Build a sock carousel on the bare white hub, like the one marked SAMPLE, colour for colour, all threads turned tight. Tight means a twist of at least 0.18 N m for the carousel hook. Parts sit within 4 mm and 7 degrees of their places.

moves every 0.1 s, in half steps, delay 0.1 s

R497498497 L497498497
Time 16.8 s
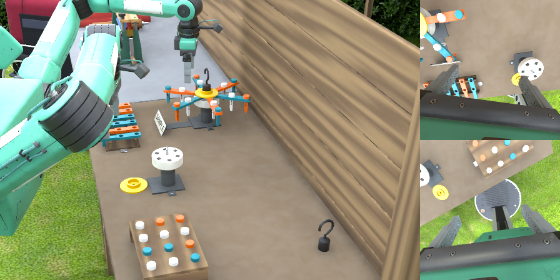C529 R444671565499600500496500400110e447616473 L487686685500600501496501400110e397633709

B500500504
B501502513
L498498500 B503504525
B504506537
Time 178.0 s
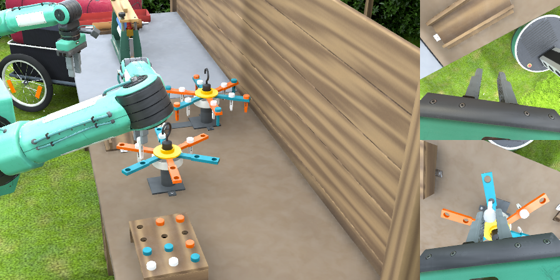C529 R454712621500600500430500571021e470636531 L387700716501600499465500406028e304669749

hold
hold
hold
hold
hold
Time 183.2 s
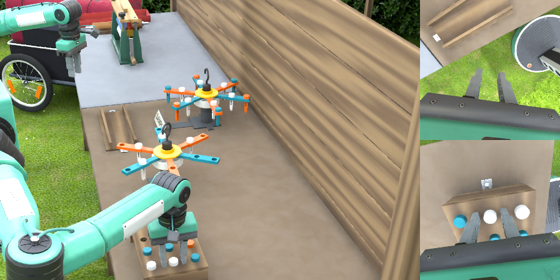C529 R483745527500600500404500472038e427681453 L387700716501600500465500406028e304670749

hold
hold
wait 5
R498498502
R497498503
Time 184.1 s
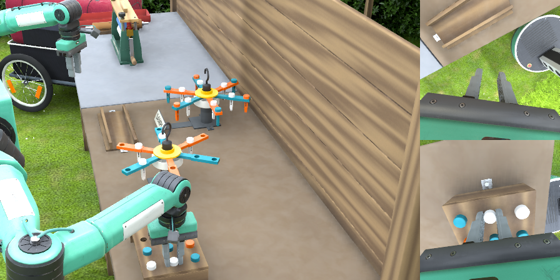C529 R483745527500600500404500472021e427681453 L387700716501600500465500406028e304670749

hold
hold
hold
R498480500
R498458500
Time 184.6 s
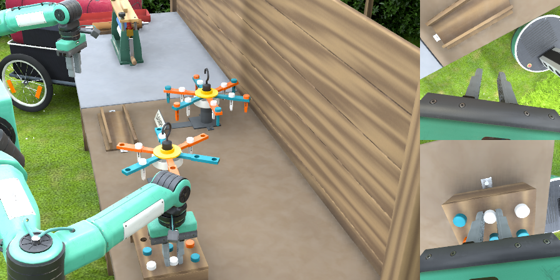C529 R483745527500600500404500471021e427681453 L387700716501600500465500406028e304670749

R498426500
R496400499
R496388507500498500500
R499392522500494500500
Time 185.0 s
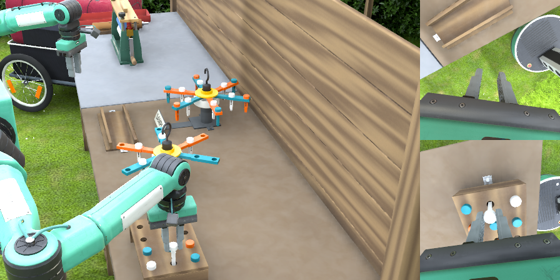C529 R483730527500600500404500472021e427680453 L387700716500600500465500406028e304670749

R505418559500484502500
R509450596498474502500e580436555
R513476624498466500500e590426572
R513490632500462498500e589430586
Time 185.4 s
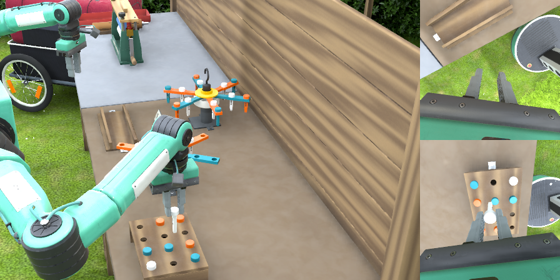C529 R484713539499600500408499461021e438672460 L387700716501600500465500406028e304669749

R512498636502462500500e586436598
R512500636502462500500e582444607
R512500636502462498500e574450615
R512500636502462498500
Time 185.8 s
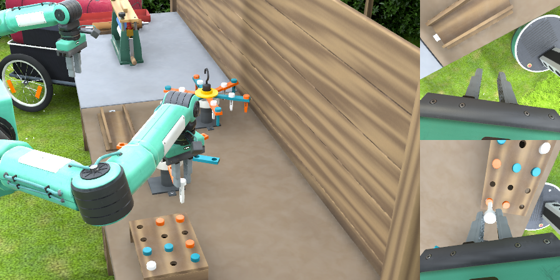C529 R487712568499600499423499437021e457657481 L387700716500600500465500406028e304669749

R514498637502462498500
R514498637502462500500
R514500637500464500500
R514500635500464498500e533490633
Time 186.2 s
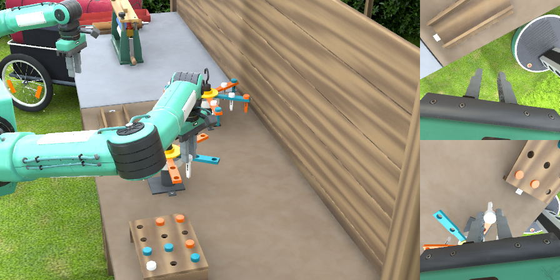C529 R490712598499600499444499417021e469650508 L387700716500600500465500406028e304669749

R514500628502464498500e524494630
R513498616502466498500e515502616
R508500582502476498500e508506584
R506500545502488498500
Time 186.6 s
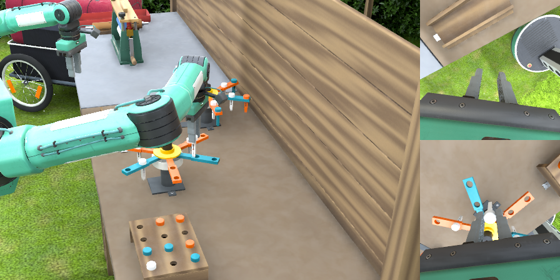C529 R493712626500600499467499406021e474649535 L387700716501600499465500406028e304670749

R503498513502494500500
R500498500
hold
R500500498
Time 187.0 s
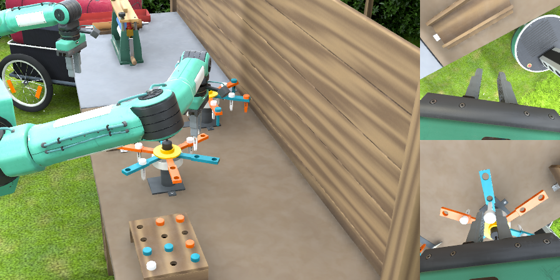C529 R494712632500600500473500404021e475649541 L387700716501600499465500406028e304670749

hold
hold
hold
R501498494
hold
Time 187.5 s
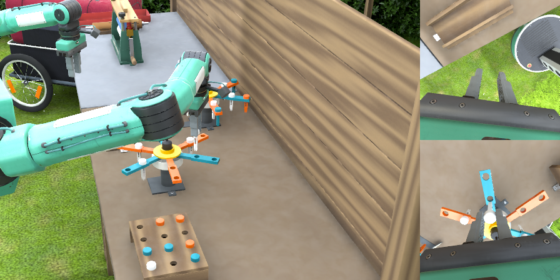C529 R494712632500600500473500404021e475649541 L387700716501600499465500406028e304670749

hold
hold
R498506498500500498500
R500518498
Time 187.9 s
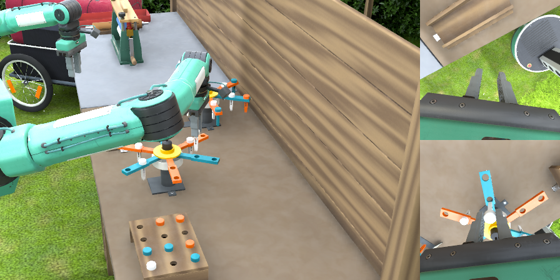C529 R494712632500600500473500404021e475649541 L387700716501600499465500406028e304670749

R501540496
R501558496
R500566498
R498562498
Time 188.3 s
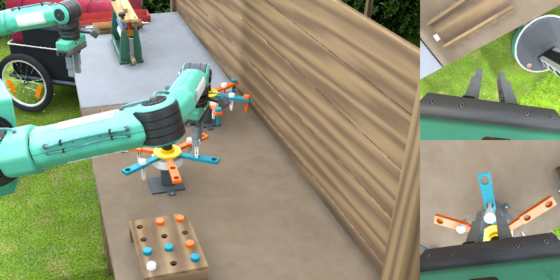C529 R494722632500600500473500404021e476653541 L387700716501600499465500406028e304670749

R498546500
R498526498
R498510498
R498500498502500500511
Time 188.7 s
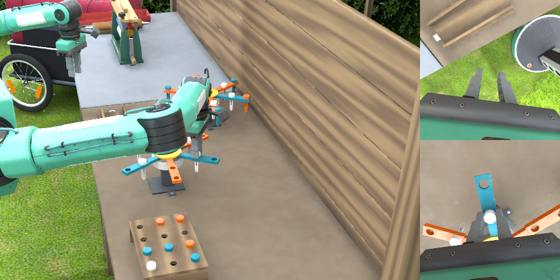C529 R494731632500600500473500404021e477658542 L387700716501600499465500406028e304670749

hold
hold
hold
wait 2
R499482496
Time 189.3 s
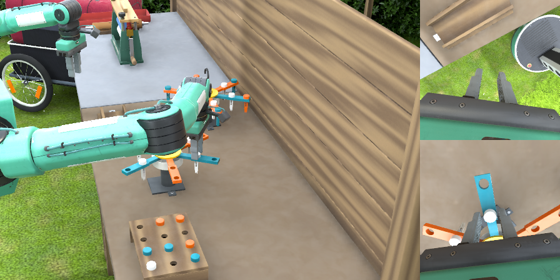C529 R494731632500600501473501404032e477659541 L387700716501600499465500406028e304670749

R498464491500502500506e496478499
R491456467500508500500
R483462439500516500500
R479478403500524500500
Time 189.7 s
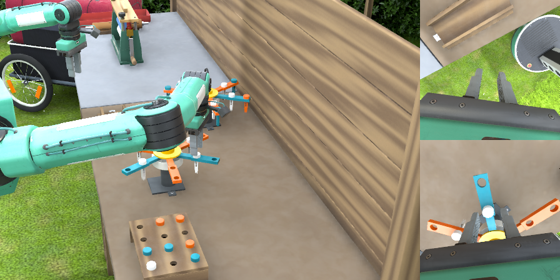C529 R494725630500600500471500404038e476655538 L387700716501600499465500406028e304669749

R474494379500532500500
R471500368500536500500
R467500365500536500500e464506377
R467500365500534502500e455510375
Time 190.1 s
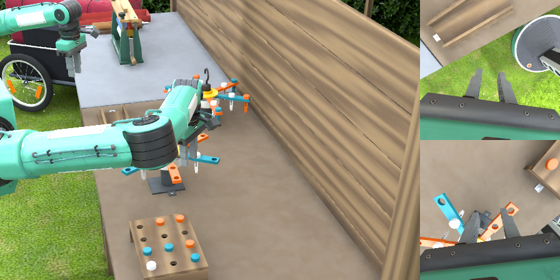C529 R489723606501600501451501413038e473654514 L387700716501600499465500406028e304669749

R467500365500534502500
R469500366498536502500
R469500366498536502500
R469500368500536500500
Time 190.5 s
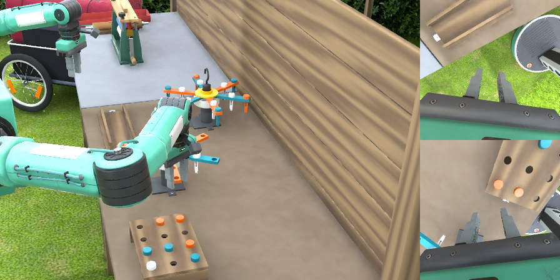C529 R482723577501600500430501429038e461658486 L387700716501600499465500406028e304669749

R469500366500536500500
R467500365498536502500
R469502368498534502500
R470516372498534500500
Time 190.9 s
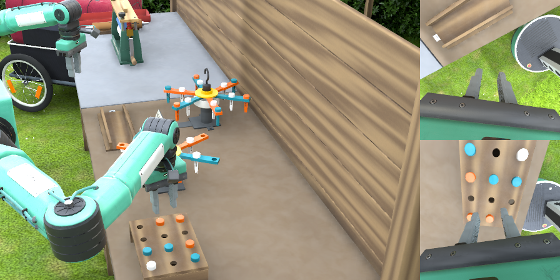C529 R475723549500600500413501450038e441671462 L387700716501600499465500406028e304669749

R471534383498532500500e390576442
R480554417500522502500
R490570453500512502500
R497574479
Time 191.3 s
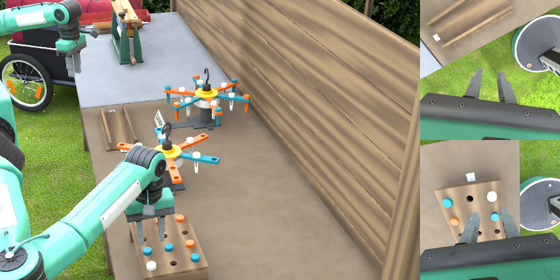C529 R470730525500600501405500470038e418686449 L387700716501600500465500406028e304669749

R499566494
R498546500
R498524500
R498508500
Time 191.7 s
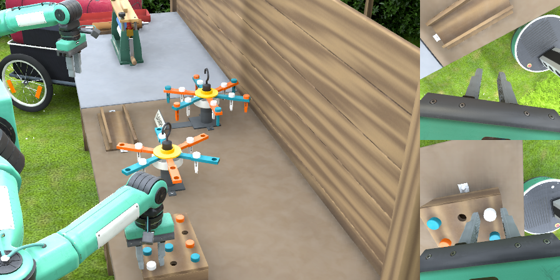C529 R469744523500600500404500472038e415687448 L388700716500600499465500406028e304669749

hold
hold
R498500500500500500462
hold
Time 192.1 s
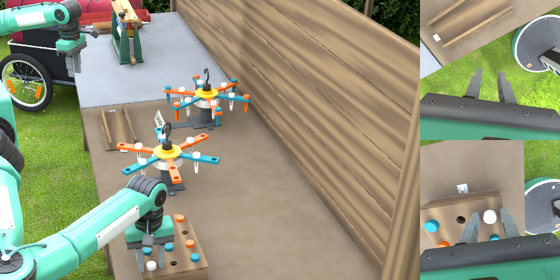C529 R469745523500600500404500472038e415686448 L387700716501600500465500406028e304669749

hold
hold
hold
hold
R500484500e500508500
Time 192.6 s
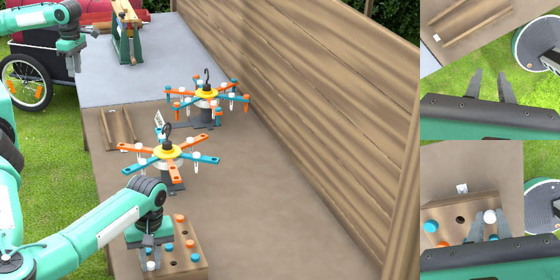C529 R469745523499600499404499472021e415686448 L387700716501600499465500406028e304669749

R500466500
R498436500
R496410499
R496396501
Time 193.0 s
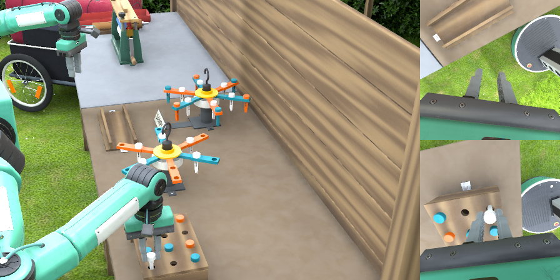C529 R470735523500600500404500472021e415687448 L388700716500600500465500406028e304670749

R497398512
R501414539
R506434571500502500500
R508462600
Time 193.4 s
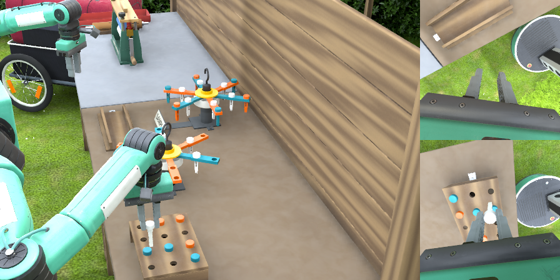C529 R470715529500600500404500472021e422683450 L387700716501600500465500406028e304670749

R508486619e596426563
R508498625e598422576
R510496625502502498500e593426587
R508498627e588432598
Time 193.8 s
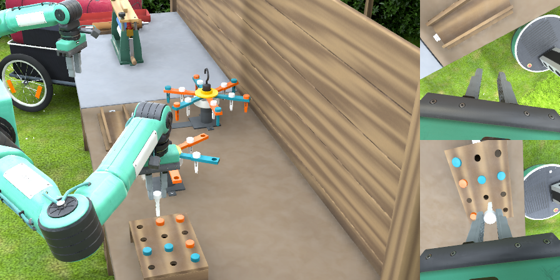C529 R472712554500600499404500473021e442668464 L388700716500600500465500406028e304669749

R508500627e582440607
R510500627502502498500e575450613
R510498625e565456619
R510498625e556462622
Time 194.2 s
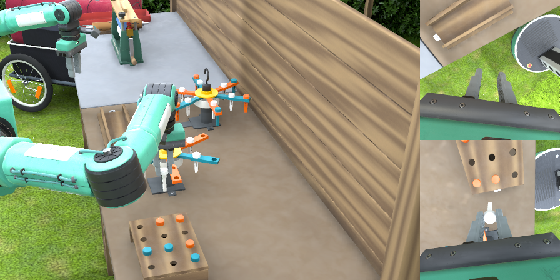C529 R475712582500600499403500474021e460655486 L387700716500600500465500406028e304669749

R508498625e548470622
R508498617502502500500e539478618
R509498605
R506500571
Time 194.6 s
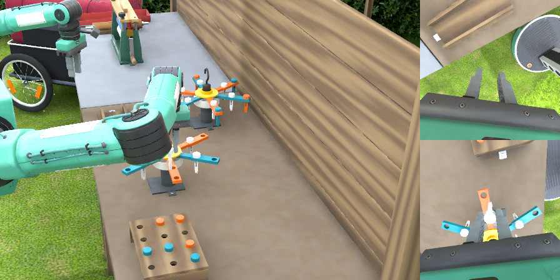C529 R476712608500600499403500475021e470647512 L387700716501600500465500406028e304669749

R504500536
R502498511
R500498500
hold
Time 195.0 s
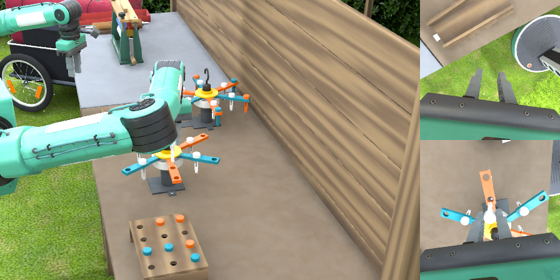C529 R477712616500600500403500475021e472646523 L387700716501600499465500406028e304669749

hold
R499508496
R499518496
R499538496498500500500
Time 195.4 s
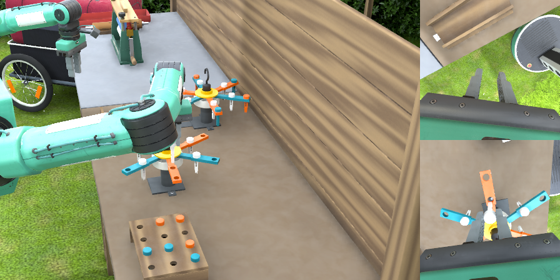C529 R477714616500600500403500475021e472647523 L387700716501600499465500406028e304669749

R501558496
R500566498e509526506
R498564498e508524510
R498544498
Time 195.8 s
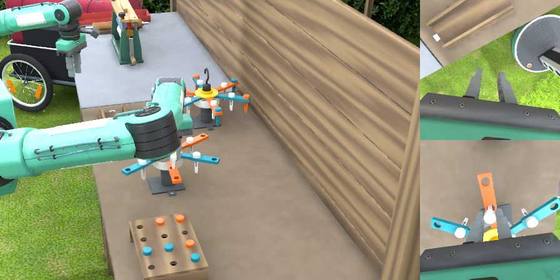C529 R477726615500600499403500475021e474651524 L387700716501600499465500406028e304669749

R498526498
hold
R498502498500500500511
hold
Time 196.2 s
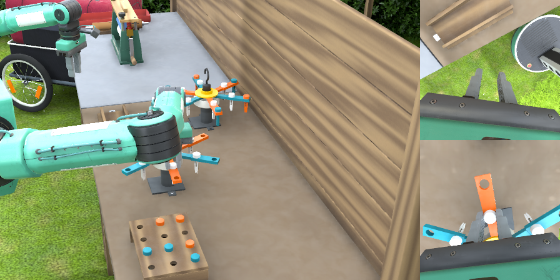C529 R477731615500600499403500475023e475654525 L387700716501600499465500406028e304669749

hold
hold
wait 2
R498480498
R499462494502500500506
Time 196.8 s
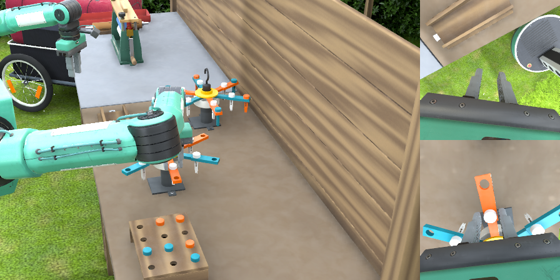C529 R477731615500600499403500475032e475654525 L387700716501600499465500406028e304669749

R501456476
R506464448
R513480409500498500500
R517492379500496500500e466512388
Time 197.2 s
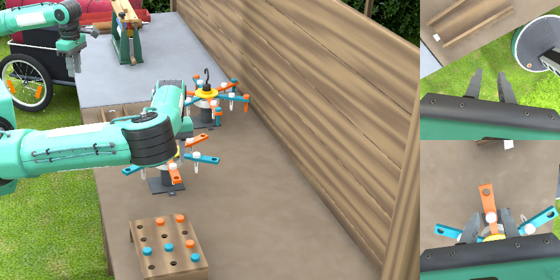C529 R478723608500600500403500475038e473652518 L387700716501600499465500406028e304669749

R519500363e455520375
R518506365500498500500e448532377
R516532385500498500500e453540401
R514558413500498500500e464538432
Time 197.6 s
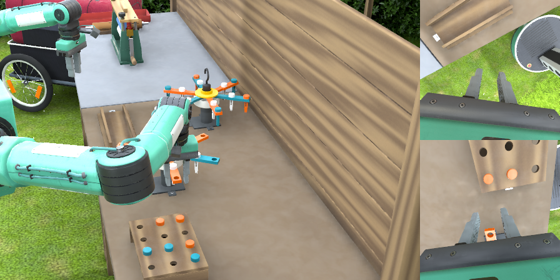C529 R483724580500600501404501473038e464657492 L387700716501600499465500406028e304670749

R509582451
R502588484
R498568498
R498538500
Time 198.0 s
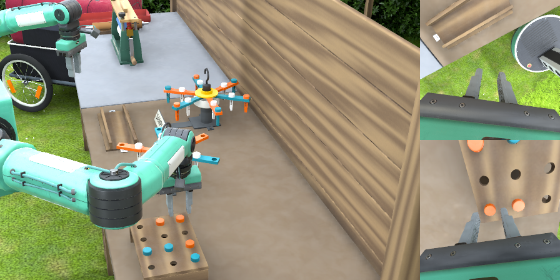C529 R484741571500600501404500472038e459665482 L387700716500600499465500406028e304670749

R498516500
hold
hold
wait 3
R498496502
